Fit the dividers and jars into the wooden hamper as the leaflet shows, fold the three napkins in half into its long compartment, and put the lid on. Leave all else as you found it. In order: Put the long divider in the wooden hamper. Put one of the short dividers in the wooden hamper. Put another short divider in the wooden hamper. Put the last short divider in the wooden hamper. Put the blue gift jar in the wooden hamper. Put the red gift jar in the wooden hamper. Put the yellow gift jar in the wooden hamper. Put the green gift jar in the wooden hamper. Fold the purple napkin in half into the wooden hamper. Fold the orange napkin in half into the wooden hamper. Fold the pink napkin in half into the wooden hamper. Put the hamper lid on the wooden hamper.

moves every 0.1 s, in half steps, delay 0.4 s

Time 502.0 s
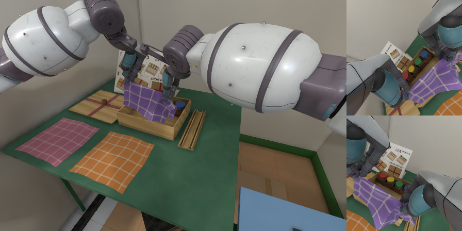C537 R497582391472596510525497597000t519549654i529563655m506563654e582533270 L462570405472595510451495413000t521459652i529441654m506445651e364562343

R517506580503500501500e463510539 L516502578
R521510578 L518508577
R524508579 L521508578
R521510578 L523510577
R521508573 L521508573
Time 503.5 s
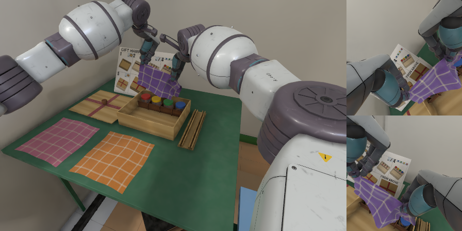C537 R504585439468594512524496597000t519549654i529563655m506563654e553544297 L470571452468594512451495413000t521459652i529441654m506445651e398553346

hold
hold
L500500500
hold
hold
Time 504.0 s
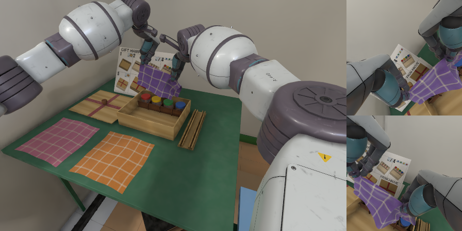C537 R504585439469594513525495597000t519549654i529563655m506563654e553544297 L470571452468594513451495413000t521459652i529441654m506445651e398553346

hold
hold
hold
hold
hold
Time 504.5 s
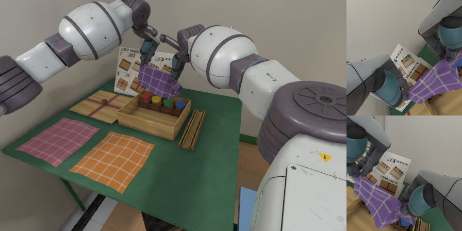C537 R504585439469594513525495597000t519549654i529563655m506563654e553544297 L470571452468594513451495413000t521459652i529441654m506445651e398553346

R504502503 L504502503
R507504505 L506504506
R513508511 L513506511502502499500
R521510518503502501500 L521510516
R527514524504502500500 L529514523503502498500
R535518529506502499500 L535518529
R539522533 L540520535505502497500
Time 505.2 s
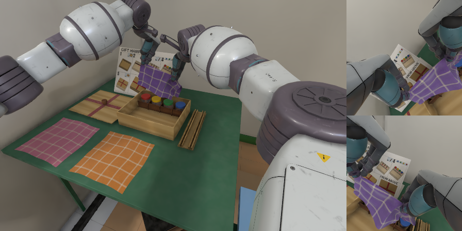C537 R504585439469594513525495597000t519549654i529563655m506563654e553545297 L470572453468594513451495413000t521459652i529441654m506445651e399553346

R543522535506502499500 L541522536505502497500
R538528531503502498500 L537528532504502495500
R529534523502502495500 L529536523
R510536506496500493500 L507546508498500497500
R490540490492498493500 L486552492494498497500e467528511
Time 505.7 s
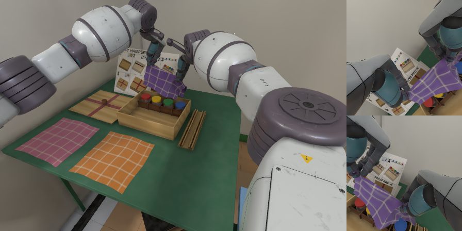C537 R512589445469594516526492596000t519549654i529563655m506563654e550549300 L478575459470594515450498413000t521459652i529441654m506445651e411552344

R478540481489498492500 L472554483490498494500
R474540478487498493500 L470552480488498495500
R476538477487498493500 L471552477488498495500
R477542476488498495500 L475550475489498497500
R476540474490498494500 L472552475489498497500
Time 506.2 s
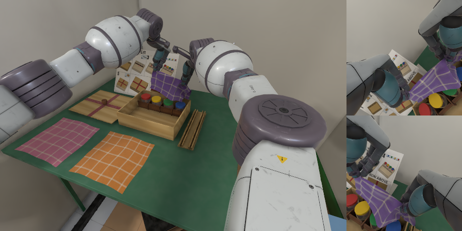C537 R517597449472595514525493596000t519549654i529563655m506563654e545553303 L482585463472595514450498414000t521459652i529441654m506445651e418554343

R475538473490498494500 L470550476491498496500
R473538472491498496500 L469550474491498496500
R471538473491498496500 L468548472491498496500
R473540472493500495500e505498497 L468548472491498496500
R471538473493500495500e503496498 L468548472491500496500e443532497
